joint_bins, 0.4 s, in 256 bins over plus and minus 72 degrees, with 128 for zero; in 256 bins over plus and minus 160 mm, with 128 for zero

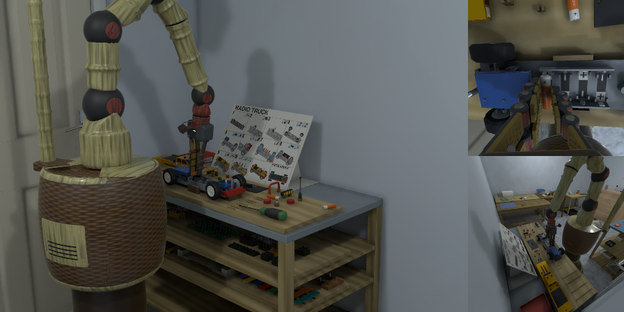R joints 18 4 42 111 21 24 -19, 425 -88 89, 4 14 -99, -31 -94 -15, 13. Torso joints 250. Camera -1469 -1260 697, 85 46 -25, 47 -88 -1

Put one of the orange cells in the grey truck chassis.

128 128 129 128 130 128 126 0 128
